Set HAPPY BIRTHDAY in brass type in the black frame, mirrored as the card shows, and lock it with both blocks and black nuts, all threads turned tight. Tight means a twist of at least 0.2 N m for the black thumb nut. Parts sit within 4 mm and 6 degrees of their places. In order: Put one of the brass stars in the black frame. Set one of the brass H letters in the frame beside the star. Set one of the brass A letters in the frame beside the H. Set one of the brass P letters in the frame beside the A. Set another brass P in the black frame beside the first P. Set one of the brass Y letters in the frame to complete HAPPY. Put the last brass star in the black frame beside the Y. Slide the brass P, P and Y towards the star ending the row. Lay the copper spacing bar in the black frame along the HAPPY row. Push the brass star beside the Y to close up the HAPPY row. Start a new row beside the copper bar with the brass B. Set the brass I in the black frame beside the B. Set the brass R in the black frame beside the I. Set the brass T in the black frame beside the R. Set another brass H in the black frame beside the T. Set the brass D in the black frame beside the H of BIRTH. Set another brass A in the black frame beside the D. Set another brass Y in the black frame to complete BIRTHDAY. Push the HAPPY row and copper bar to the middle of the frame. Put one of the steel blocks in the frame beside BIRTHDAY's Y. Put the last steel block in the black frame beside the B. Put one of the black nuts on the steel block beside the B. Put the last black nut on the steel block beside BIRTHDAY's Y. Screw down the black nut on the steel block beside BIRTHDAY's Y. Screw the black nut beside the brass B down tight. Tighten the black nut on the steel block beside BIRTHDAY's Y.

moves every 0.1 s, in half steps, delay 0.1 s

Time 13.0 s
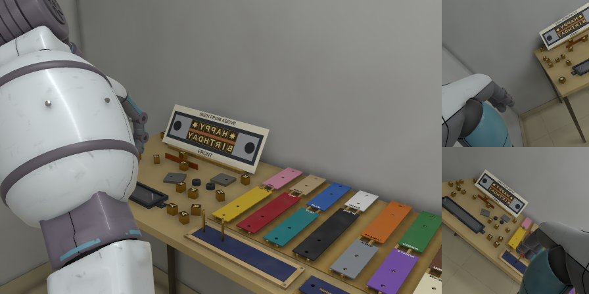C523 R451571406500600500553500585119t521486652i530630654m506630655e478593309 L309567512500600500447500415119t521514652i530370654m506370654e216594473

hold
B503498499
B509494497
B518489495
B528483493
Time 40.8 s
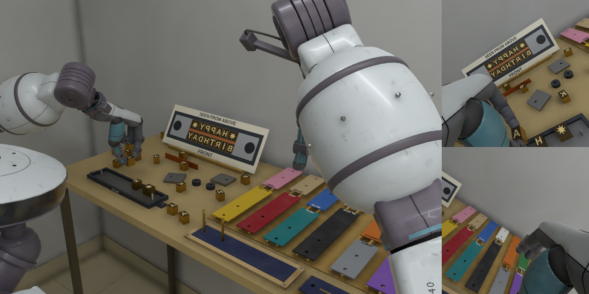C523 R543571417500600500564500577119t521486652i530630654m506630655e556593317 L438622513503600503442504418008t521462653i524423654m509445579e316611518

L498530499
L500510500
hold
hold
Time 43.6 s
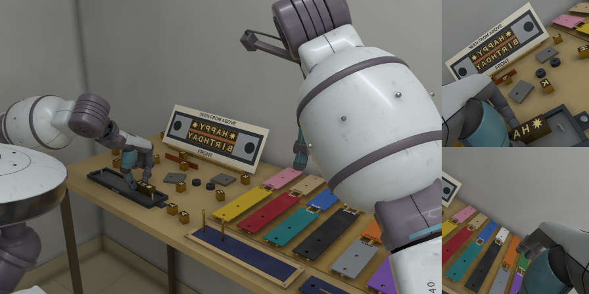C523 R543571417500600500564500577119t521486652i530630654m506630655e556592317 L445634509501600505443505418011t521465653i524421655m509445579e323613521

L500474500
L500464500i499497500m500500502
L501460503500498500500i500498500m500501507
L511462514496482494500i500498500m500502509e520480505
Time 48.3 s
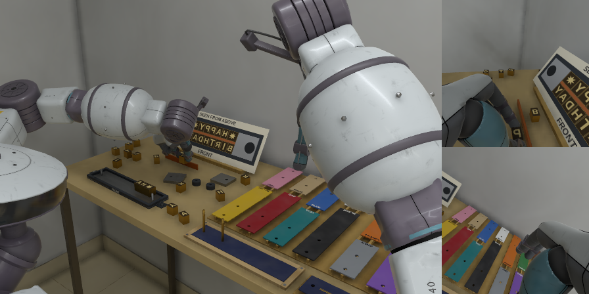C523 R543571417500600500564500577119t521486652i530630654m506630655e556593317 L472627542534583545581499442007t521461653i524423655m509446583e364583521

L457456473500548500500e396530505
L445464466499564497500e366570508
L437474464498572499500m500498499e353594502
L435478463500574500500e350598490
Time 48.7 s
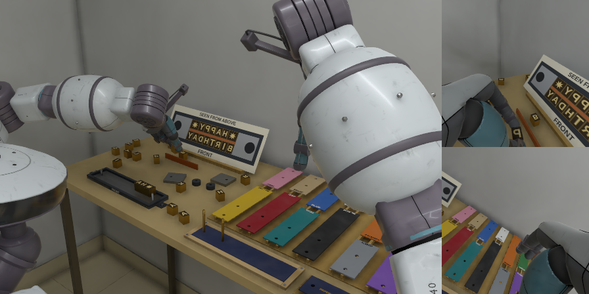C523 R543571417500600500564500577119t521486652i530630654m506630655e556593317 L463618535548583529554498416007t521461653i524423655m509446580e339595522

L436482462501576498500e354586472
L439482461499576497500e358576460
L438482462499576497500
L438486462499576497500
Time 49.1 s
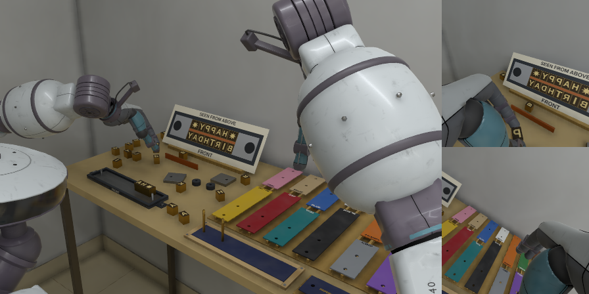C523 R543571417500600500564500577119t521486652i530630654m506630655e556593317 L450613526556583500502499400007t521461653i524423655m509444579e309611515

L441492461496578498500
L443502462496578498500
L455528473497560496500
L475562486497532496500
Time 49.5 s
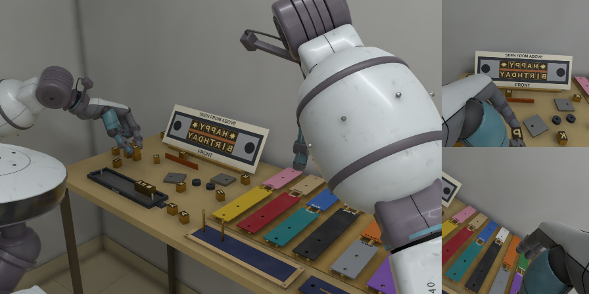C523 R543571417500600500564500577119t521486652i530630654m506630655e556593317 L437613517547583471449499414007t521461653i524423655m509444579e290618504

L492574494498512499500
L499564497498504499500
L500540500t502489498
L498518499
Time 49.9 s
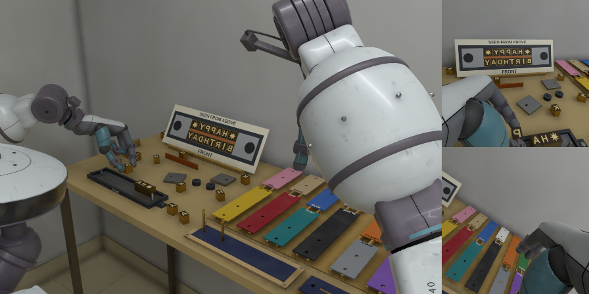C523 R543571417500600500564500577119t521486652i530630654m506630655e556593317 L435627516545583466441499419007t521461653i524423655m509444579e285621500

hold
L500500500
hold
L500504500504498506500
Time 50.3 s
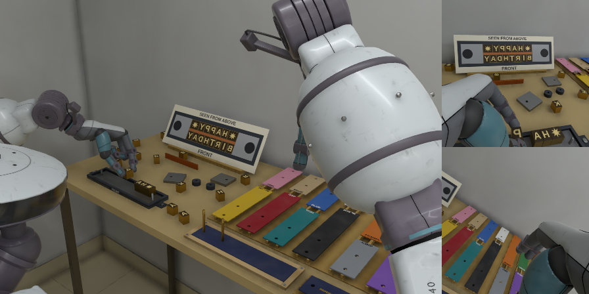C523 R543571417500600500564500577119t521486652i530630654m506630655e556593317 L435628516545583466441499419008t521461653i524422655m509444579e285621500

L500514500509494513500
L502520501511492514500
L502524501
L502522501
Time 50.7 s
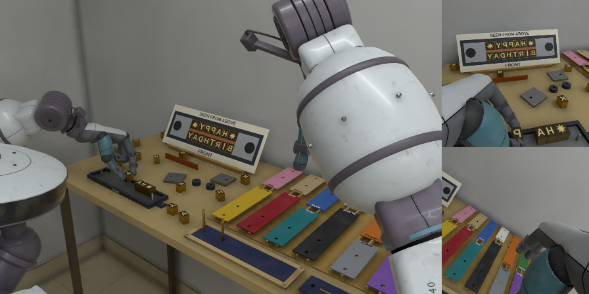C523 R543571417500600500564500577119t521486652i530630654m506630655e556593317 L435632516540588472444499417008t521461653i524422655m509444579e287621502

L501514503
L503506504
L504504502
hold
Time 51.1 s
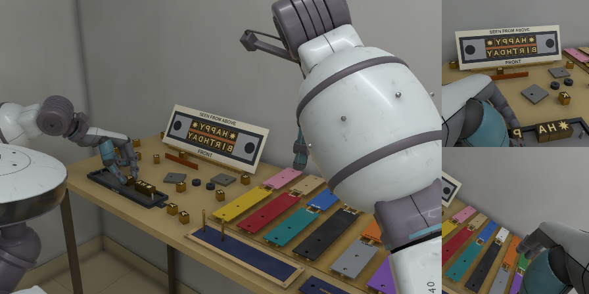C523 R543571417500600500564500577119t521486652i530630654m506630655e556593317 L435634517540588473444499417008t521462653i524423655m509444579e287621502

hold
L502504501t501494499i500506499
L502504501501500503500t499500500i500501500
Lt500501500i500499500e503492504
L502504501501500503500
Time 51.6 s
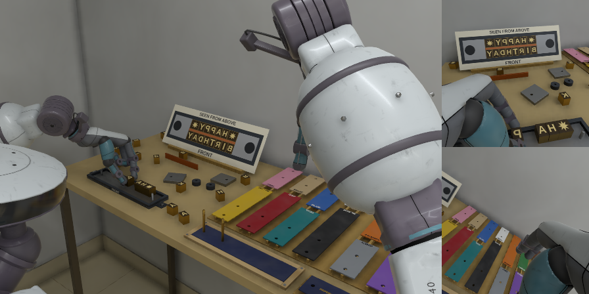C523 R543571416500600500564500577119t521486652i530630654m506630655e556593317 L435634517539588473444499417009t521463654i524423655m509444579e288621502

L500502500i500498500
L500496500t500501500
L500484500t500505500i499495500m500500501
L500474500t500507500i499495500m500501506
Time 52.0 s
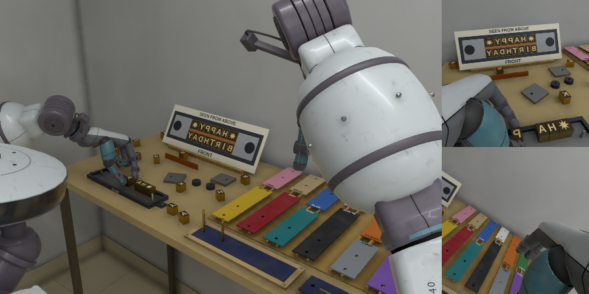C523 R543571417500600500564500577119t521486652i530630654m506630655e556593317 L435634517538588473444499417012t521465654i524420655m509444579e288620503

L500466500t500504500m500502509
L501460503502504501500m500501509
L508460515506520505500m499500506
L514466531510540511500t501499500
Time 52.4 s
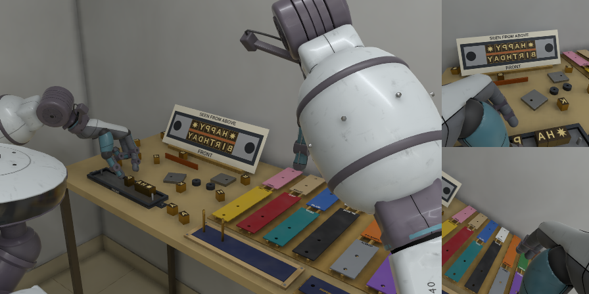C523 R543571417500600500564500577119t521486652i530630654m506630655e556592317 L436626517537589473442500419018t521470654i523416655m509446589e291618505

L520476542516558514500m500500503
L523484550520570514500e566486542
L525490551523576513500
L523494550526576510500
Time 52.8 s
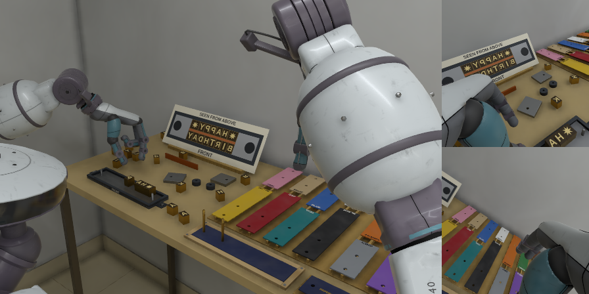C523 R543571417500600500564500577119t521486652i530630654m506630655e556592317 L439622527515595473412501452018t521469654i523415655m509446592e305616514

L521500550527574504500
L519502549526574501500e567496531
L517502548528574497500
L517500548529576494500
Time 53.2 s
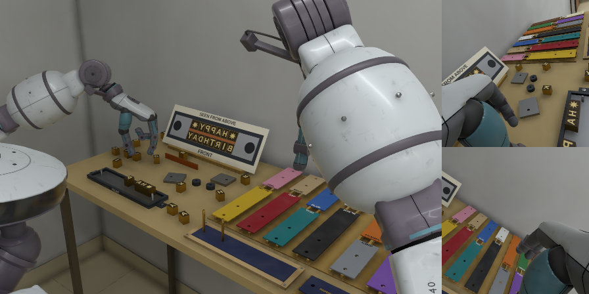C523 R543571417500600500564500577119t521486652i530630654m506630655e556593317 L443622538502599488400503507018t522469654i523415655m509446593e320616520

L517504548527576490500
L515508549523574489500e565506521
L514514551522572486500e562510518
L512518550519572482500e563514516
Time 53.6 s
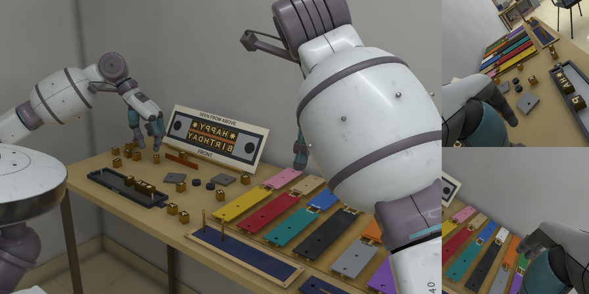C523 R543571417500600500564500577119t521486652i530630654m506630655e556592317 L447623549509599504420505560018t522469654i523415655m509446593e334619525

L513522548516570481500e562514513
L512520545513562482500e560508513
L510516536509548485500
L506512525507536490500
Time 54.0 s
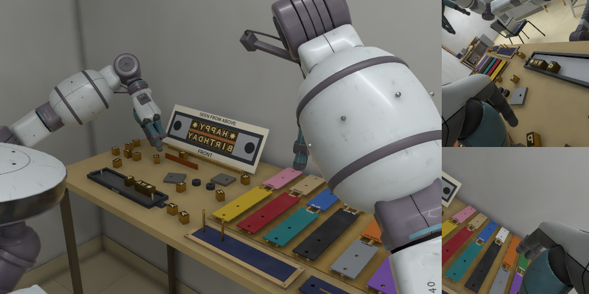C523 R543571417500600500564500577119t521486652i530630654m506630655e556593317 L451627559527596505459507591018t522469654i523415655m509446593e347621527

L502504514504518495500
L500500504
L498500499502500501500
hold
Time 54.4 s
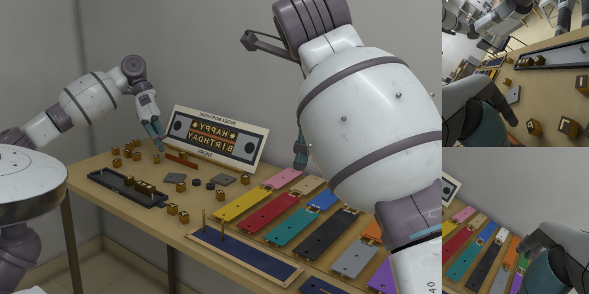C523 R543571417500600500564500577119t521486652i530630654m506630655e556593317 L452628561531595503470507595018t522469654i523415655m509446593e350622528

L500502500501500498500
L497502501504502486500
L494504499507504475500
L495504497505502480500
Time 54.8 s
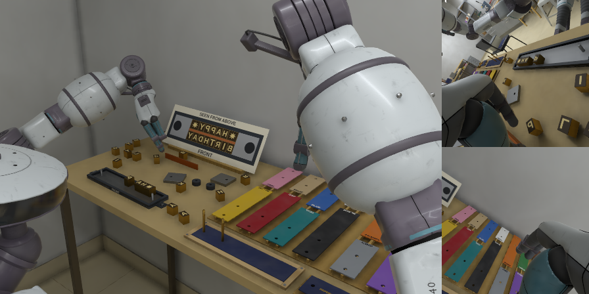C523 R543571417500600500564500577119t521486652i530630654m506630655e556593317 L452628561538593505472506596018t522469654i523415655m509446593e345624527

hold
hold
hold
L492502483500498500500
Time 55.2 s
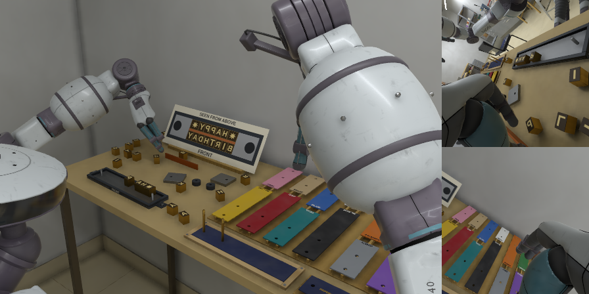C523 R543571417500600500564500577119t521486652i530630654m506630655e556593317 L452629561543590506473507596018t522469654i523415655m509446593e343625527

L484508468500496500500
L487522476e462510491
L495534491498498499500e477512493
L500532500e488512497
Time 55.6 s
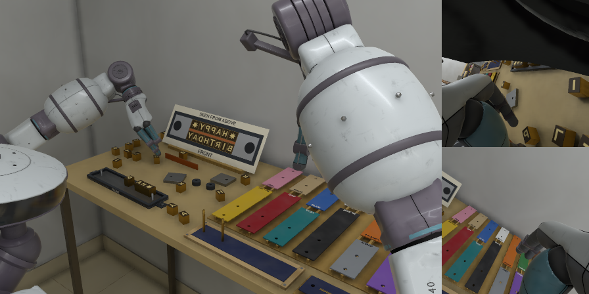C523 R543571416500600500564500577119t521486652i530630654m506630655e556593317 L449631557543590507471506595018t522469654i523415655m509446593e338627526

L502522501
hold
hold
hold
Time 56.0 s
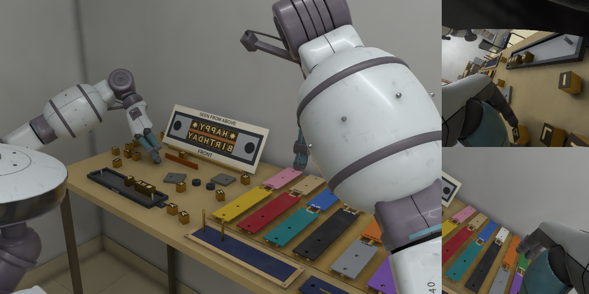C523 R543571417500600500564500577119t521486652i530630654m506630655e556593317 L449636557543590507471507595018t522469654i523415655m509446593e336629525

hold
Lt500497500i500503500
Lt500494500i501506500
Lt500494500i501506500
Lt500494500i501507500
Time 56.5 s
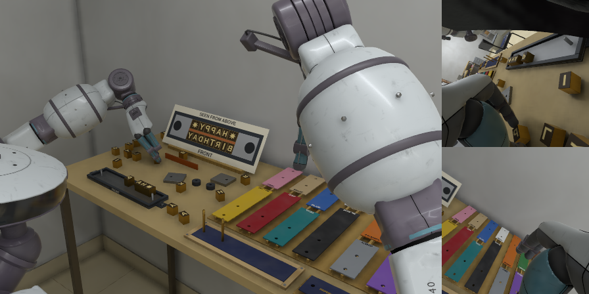C523 R543571417500600500564500577119t521486652i530630654m506630655e556593317 L449636556543590507471507595011t522465654i523419655m509446593e336629525

Lt500498499i500503499
Lt500494498i500506498m500500499
Lt500490497i501510497m500501496
Lt501488497i502511497
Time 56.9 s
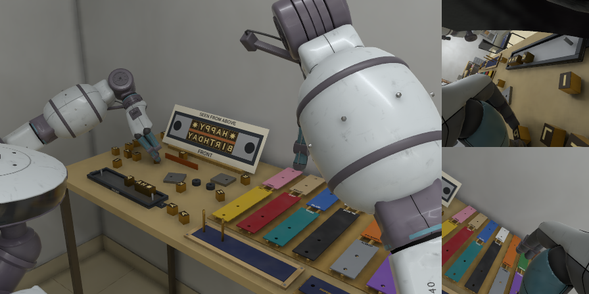C523 R543571417500600500564500577119t521486652i530630654m506630655e556593317 L449636556543590507471507595008t522463653i523422655m509446592e336629525

L500498500m500500496
L500484500t501488497i502511497m500500496
L500466500m500500496
L500452500m500500496
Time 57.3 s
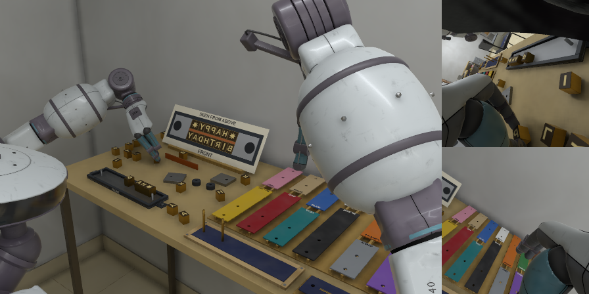C523 R543571417500600500564500577119t521486652i530630654m506630655e556593317 L449635557543590507471507595007t522462653i524423655m509446587e336628525

L499442497500496500500
L492440483500476500500m500500496e470474493
L487442467500452500500e430478480
L481444451501432498500e403478470
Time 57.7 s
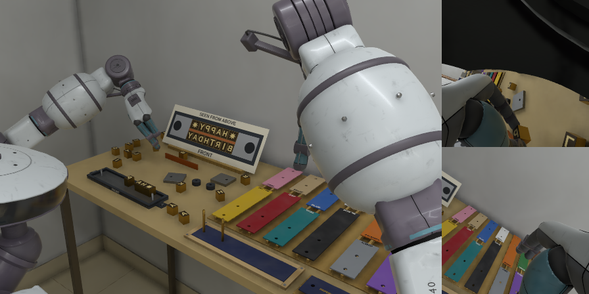C523 R543571417500600500564500577119t521486652i530630654m506630655e556592317 L449622555542590512459507591007t522462653i524423655m509446582e332623524

L481450442501420498500m500499498e398476463
L481458442501416498500e407476463
L482466443499418497500e429472467
L483478446499420497500m500499499
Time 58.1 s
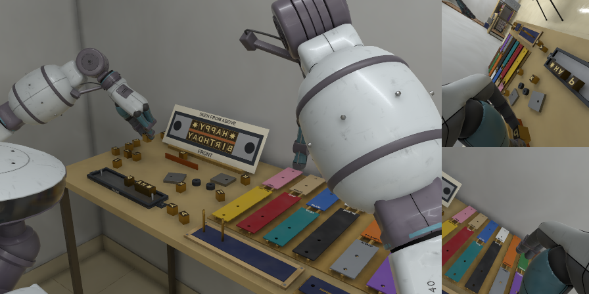C523 R543571416500600500564500577119t521486652i530630654m506630655e556593317 L443612544527590534415506553007t522462653i524423655m509445579e313618518

L484482449501422498500
L484498449501422498500
L488510450501422498500
L485522451500420500500e530472512
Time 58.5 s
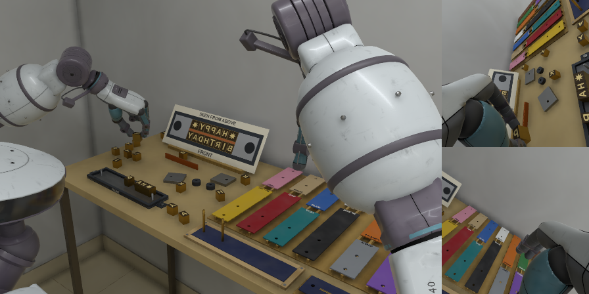C523 R543571416500600500564500577119t521486652i530630654m506630655e556592316 L439609534504590544400507496008t522462653i524423655m509445578e311613516

L483536450500416500500e549470518
L485548451502414501500e570472526
L486554454501420503500e580476528
L487556461501434503500
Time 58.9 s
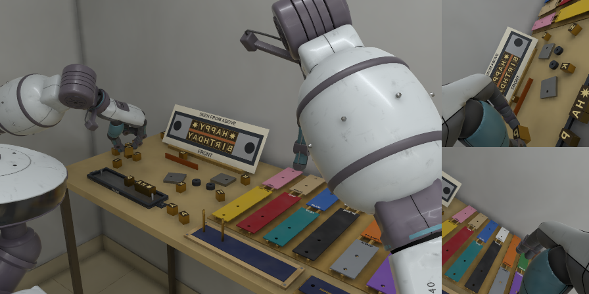C523 R543571417500600500564500577119t521486652i530630654m506630655e556592317 L434618523479590538421508439008t522462653i524423655m509445578e323608520

L492554474501456503500
L497544488500476504500
L497522496
hold
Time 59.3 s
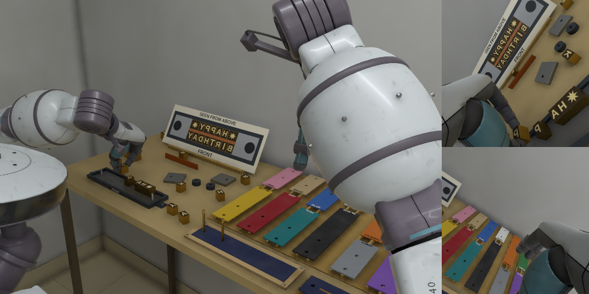C523 R543571417500600500564500577119t521486652i530630654m506630655e556593317 L432627519469590532441508420008t522462653i524423655m509445578e330608523

hold
hold
L501510498501500498500
L502522496503498495500
